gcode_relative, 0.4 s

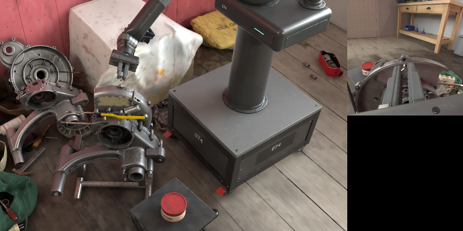R 495 -197 516, 60 80 0, 75 -56 33, 11. Camera 1117 965 1606, -43 -57 -70, -81 58 3

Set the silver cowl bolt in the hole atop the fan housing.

G91 G1 X8.7 Y12.5 Z-2.1 A0.0 B0.0 C0.7 S0.0
